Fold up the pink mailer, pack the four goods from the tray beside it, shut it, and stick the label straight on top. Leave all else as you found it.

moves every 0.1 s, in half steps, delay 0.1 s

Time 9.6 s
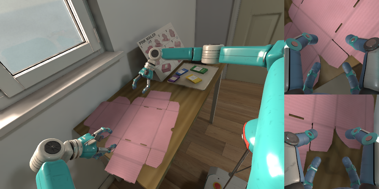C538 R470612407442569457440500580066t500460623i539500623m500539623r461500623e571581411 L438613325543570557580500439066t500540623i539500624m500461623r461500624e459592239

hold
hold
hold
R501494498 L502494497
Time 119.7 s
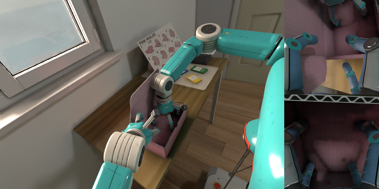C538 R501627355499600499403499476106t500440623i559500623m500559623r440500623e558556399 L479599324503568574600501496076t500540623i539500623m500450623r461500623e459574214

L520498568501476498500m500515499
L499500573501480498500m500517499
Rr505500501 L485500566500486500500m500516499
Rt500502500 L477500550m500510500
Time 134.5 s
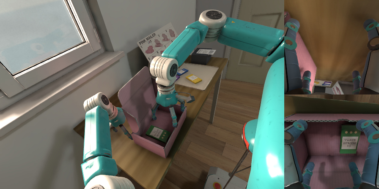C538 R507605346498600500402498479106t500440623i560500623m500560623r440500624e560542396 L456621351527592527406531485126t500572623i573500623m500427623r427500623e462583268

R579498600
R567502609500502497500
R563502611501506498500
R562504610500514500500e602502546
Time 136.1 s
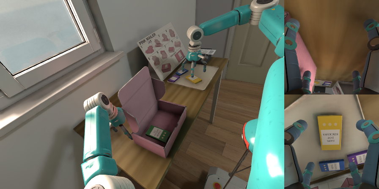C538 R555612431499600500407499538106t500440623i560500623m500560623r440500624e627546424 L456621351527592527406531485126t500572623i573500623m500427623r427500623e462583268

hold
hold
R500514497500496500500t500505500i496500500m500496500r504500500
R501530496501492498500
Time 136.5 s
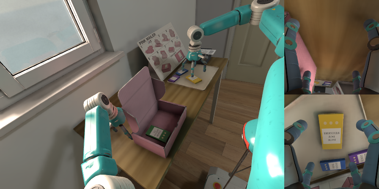C538 R555612431499600500407499538106t500441623i560500623m500560623r440500624e627546424 L456621351527592527406531485126t500572623i573500623m500427623r427500623e462583268

R502540497i496500500m500496500r504500500
R501542498t500502500i496500500m500496500r504500500
R500536500i496500500m500496500r504500500
R501528498t500501500i496500500m500496500r504500500
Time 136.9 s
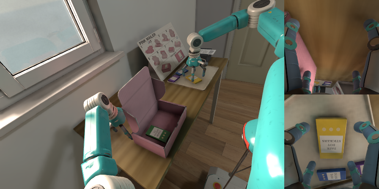C538 R555622431500600501406499535096t500445623i555500623m500555623r445500623e625549425 L456621351527592527406531485126t500572623i573500623m500427623r427500623e462583268

R501518498t500502500i495500500m500496500r504500500
R503512500t500503500i495500500m500495500r504500500
R502506501t500503500i495500500m500495500r504500500
R500502500t500503500i495500500m500495500r504500500
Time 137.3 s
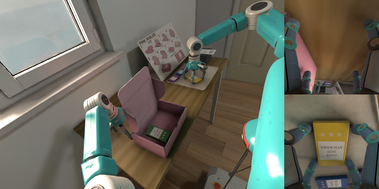C538 R555626431499600501406499535089t500448623i550500623m500550623r449500623e624551425 L456621351527592527406531485126t500572623i573500623m500427623r427500623e462583268

R501500498t500503500i495500500m500495500r505500500
Rt500503500i495500500m500495500
Rt500503500i495500500m500495500r505500500
R503498500500500500500t500504500m500495500r505500500
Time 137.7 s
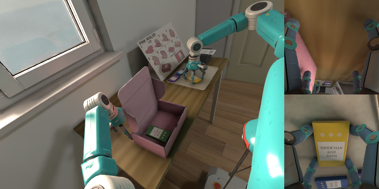C538 R554627431499600500406499535081t500451623i547500623m500546623r454500623e624552425 L456621351527592527406531485126t500572623i573500623m500427623r427500623e462583268

Rt500504500i495500500m500500499r499500500
Rt500505500i495500500m500501500r499500500
Rt500502500i496500500m500496500r504500500
Rt500506499i490500499m500488499r512500498
Rt500510498i483500497m500481497r519500497
Rt500512499i481500497m500481497r519500497
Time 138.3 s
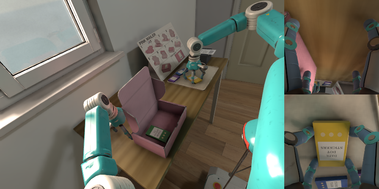C538 R555627431499600500406499535076t500455623i545500623m500544623r455500623e624552425 L456621351527592527406531485126t500572623i573500623m500427623r427500623e462583268

R500498500t500511499
Rm500482497
hold
R501496498
R501482498
R501462498
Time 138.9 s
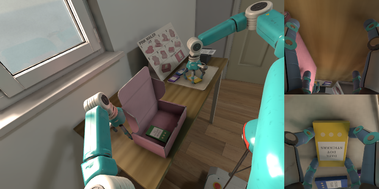C538 R555627431499600500406499535073t500456623i542500623m500543623r457500623e624552425 L456621351527592527406531485126t500572623i573500623m500427623r427500623e462583268

R498436496500498500500
R493422485500496500500e503470492
R478436448500484500500e485472494
R462460409500472500500e462482498
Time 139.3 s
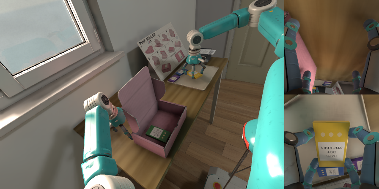C538 R553613428499600500405499532073t500456623i542500623m500543623r457500623e624546424 L456621351527592527406531485126t500572623i573500623m500427623r427500623e462583268

R450476391500466500500e444488499
R449482385500464500500e431490497
R449484382500464500500e421490493
R449484385500466500500e413490487
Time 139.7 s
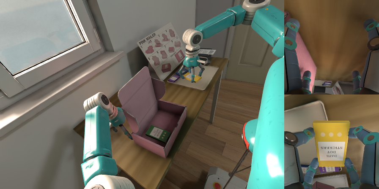C538 R544609408499600501400499510073t500456623i542500623m500543623r457500623e614544424 L456621351527592527406531485126t500572623i573500623m500427623r427500623e462583268

R446484386500468500500e406490480
R446486386500472500500e402490472
R444490386497478500500e399492463
R441490389499486502500t500510498i484501497m499483497r517501497
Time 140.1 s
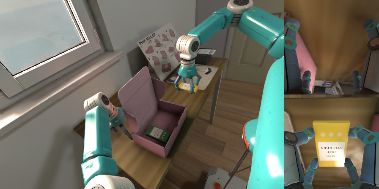C538 R532606382500600501401500485073t500456623i542500623m500543623r457500623e594541419 L456621351527592527406531485126t500572623i573500623m500427623r427500623e462583268

R440494388i484501497m499483497r517501497
R436494393500498500500i484501497m499483497r517501497
R423496416i484501497m499483497r517501497e411502429
R410500441i484501497m499483497r517501497e422508430
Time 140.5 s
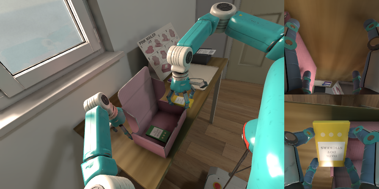C538 R519605358500600500402500479073t500457623i542500623m500543623r457500623e571541407 L456621351527592527406531485126t500572623i573500623m500427623r427500623e462583268

R417520478i484501497m499483497r517501497
R437542509i484502497m499483497r517502497
R464560516i484502497m499482497r517502497
R484564508i484502497m499483497r517502497
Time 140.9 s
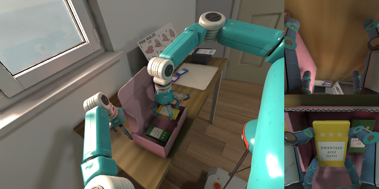C538 R500612352500600500402500479073t500457623i542500623m500543623r457500623e557548395 L456621351527592527406531485126t500572623i573500623m500427623r427500623e462583268

R496556502i484502497m499483497r517502497
R502546501i484502497m499483497r517502497
R502536501i484502497m499483497r517502497e497516500
R500526500i484502497m499483497r517502497
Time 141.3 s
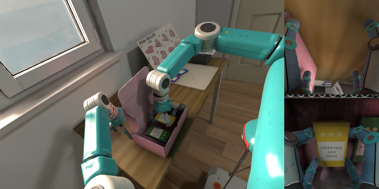C538 R499623353500600500402500479073t500457623i542500623m500543623r457500623e556554396 L456621351527592527406531485126t500572623i573500623m500427623r427500623e462583268

R501514498i484502497m499483497r517502497
Ri484502497m499483497r517502497
Ri484502497m499483497r517502497
Ri484502497m499483497r517502497
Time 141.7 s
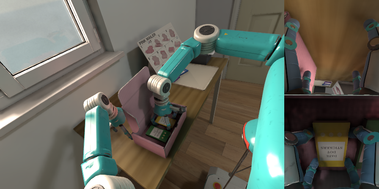C538 R499627353499600500402499479073t500456623i542500623m500542623r457500623e555555395 L456621351527592527406531485126t500572623i573500623m500427623r427500623e462583268

Rt500508499i488502498m499487498r513502498
Rt500503500i496501500m500496500r505501500
Rt500499500i501500500m500501500r499500500
Rt500498500i502500500m500502500r498500500
Rt500497500i503500500m500503500r497500500
Rt500496500i504500500m500504500r496500500
Rt500488500i514500500m500513500r488500500
Rt500487500i517500500m500517500r485500500
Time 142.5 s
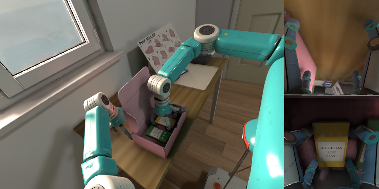C538 R499627353499600500402499479080t500452623i545500623m500545623r453500623e555555395 L456621351527592527406531485126t500572623i573500623m500427623r427500623e462583268

Rt500492500i517500499m500516499
Rt500498500i512500499m500511499r496500500
R501498498t500501500i508500499m500501500r501500500
Ri499500500m500496500r503500500
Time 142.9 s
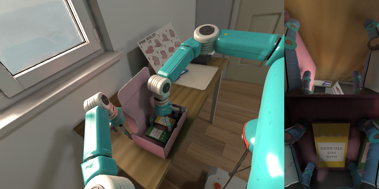C538 R499627353500600500402500479108t500442623i563500622m500563623r440500623e555555395 L456621351527592527406531485126t500572623i573500623m500427623r427500623e462583268

R500494500i494500501
R500484500m500496501
R501468498
R503448500i498500500m500499500
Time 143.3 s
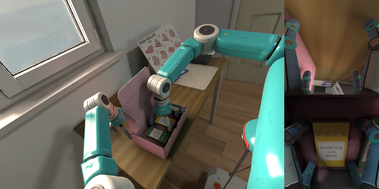C538 R499626353500600500402500479103t500442623i560500623m500559623r442500623e555555395 L456621351527592527406531485126t500572623i573500623m500427623r427500623e462583268

R507432497
R525416489i499500500
R550414484e531444515
R580444505e552452537
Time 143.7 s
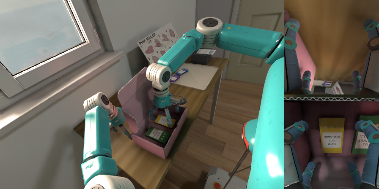C538 R501612352500600500402500479102t500442623i558500623m500558623r442500623e558547396 L456621351527592527406531485126t500572623i573500623m500427623r427500623e462583268

R599478534e574474562
R591494572e590490574
R576498601500498500500e599498571
R564502617498492499500
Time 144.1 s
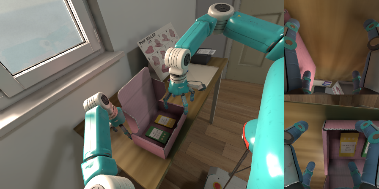C538 R520605359499600500402499479102t500442623i558500623m500558623r442500623e573540408 L456621351527592527406531485126t500572623i573500623m500427623r427500623e462583268

R553504622500482497500
R543504626501470498500
R533506626500460500500
R525508631500452500500e570518523
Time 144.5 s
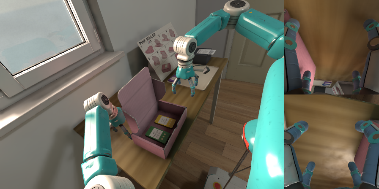C538 R531606386499600500406499466102t500442623i558500623m500558623r442500623e595543420 L456621351527592527406531485126t500572623i573500623m500427623r427500623e462583268

R522510631501446498500e554512514
R522508628503444500500
R520508630502446501500
R520508630500446500500
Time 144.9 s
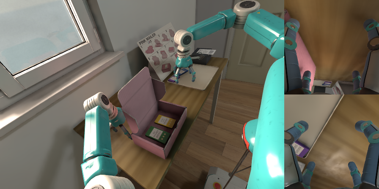C538 R537609419499600500429499429102t500442623i558500623m500558623r442500623e610549425 L456621351527592527406531485126t500572623i573500623m500427623r427500623e462583268

R520508627500446500500
R519508619502448501500
R518506606502454501500e489512502
R514504581503464500500
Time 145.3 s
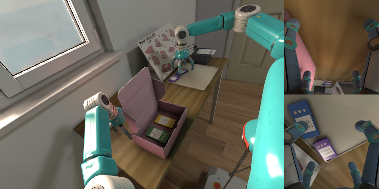C538 R540611444499600499457499410102t500442623i558500623m500558623r442500623e611552426 L456621351527592527406531485126t500572623i573500623m500427623r427500623e462583268

R509500556503476500500
R505500528500488500500
hold
R501496498
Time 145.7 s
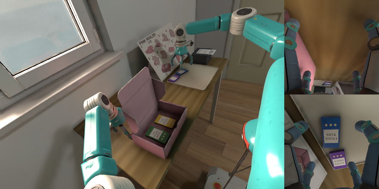C538 R542612457499600499475499403102t500442623i558500623m500558623r442500623e608554426 L456621351527592527406531485126t500572623i573500623m500427623r427500623e462583268

hold
hold
hold
R506514499502498501500t500505500i495500500m500494500r505500500
R510530500
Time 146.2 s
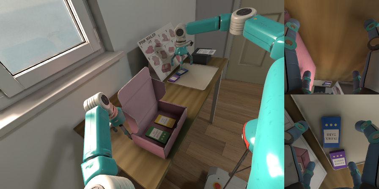C538 R542612457499600500476500403102t500442623i558500623m500558623r443500623e609555426 L456621351527592527406531485126t500572623i573500623m500427623r427500623e462583268

R508542499i495500500m500494500r505500500
R504542498t500502500i495500500m500494500r505500500
R502536497i495500500m500494500r505500500
R501526498t500502500i495500500m500494500r505500500
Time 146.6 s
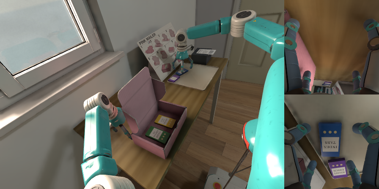C538 R544621457499600500476500403091t500447623i552500623m500551623r448500623e610558426 L456621351527592527406531485126t500572623i573500623m500427623r427500623e462583268

R503512495t500503500i495500500m500495500r505500500
R505502493t500504500i495500500m500495500r505500500
R506498492t500504500i495500500m500495500r505500500
R506500492t500504500i495500500m500495500r505500500
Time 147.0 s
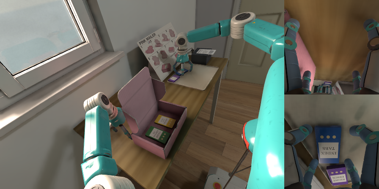C538 R544625456499600500476500403080t500451623i546500623m500544623r454500623e611559427 L456621351527592527406531485126t500572623i573500623m500427623r427500623e462583268

R505504493t500504500i495500500m500495500r505500500
R502506497t500505500i495500500m500495500r505500500
R504508498t500501500i495500500m500495500r501500500
R504508498i495500500m500495500
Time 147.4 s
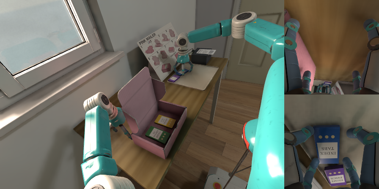C538 R544625455498600501476500403072t500453623i541500623m500539623r456500623e611560427 L456621351527592527406531485126t500572623i573500623m500427623r427500623e462583268

Rt500499500i495500500m500495500
Ri495500500m500495500
Ri495500500m500495500
Ri495500500m500495500
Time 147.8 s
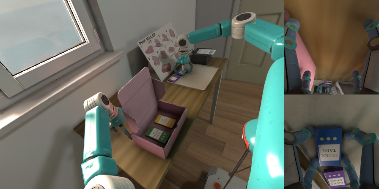C538 R545627455499600500476500403068t500453623i537500623m500534623r456500623e611560427 L456621351527592527406531485126t500572623i573500623m500427623r427500623e462583268

Ri495500500m500501500
Ri495500500m500501500
Ri495500500
Ri495500500
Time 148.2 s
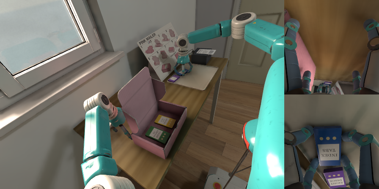C538 R545627455499600500476500403068t500452623i532500623m500533623r456500623e611560427 L456621351527592527406531485126t500572623i573500623m500427623r427500623e462583268

Ri495500500
Ri494500500
Rt500501500i498500499m500499500r501500500
Rt500506499i492500497m500492498r508500499
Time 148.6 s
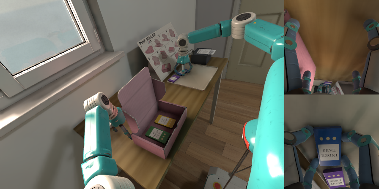C538 R545626455499600500476500403068t500452623i531500624m500534623r456500623e611560427 L456621351527592527406531485126t500572623i573500623m500427623r427500623e462583268

Rt500511499i485500495m500486496r515500498
Rt500513499i482500494m500483495r519500497
hold
Rm500486496
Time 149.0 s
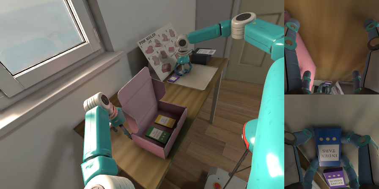C538 R545627455499600500476500403061t500456623i527500623m500530622r459500623e611560427 L456621351527592527406531485126t500572623i573500623m500427623r427500623e462583268

Rm500487496
R501488498
R501470498
R499444494500502500500e501474496
R499420484500506500500e503462495
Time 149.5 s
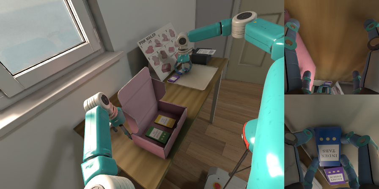C538 R545621455499600500476500403061t500456623i527500623m500530622r459500623e611557426 L456621351527592527406531485126t500572623i573500623m500427623r427500623e462582268

R492424453500518500500e509462494
R483454407500538500500e513472495
R478476376500552500500e503476495
R477486366500556500500
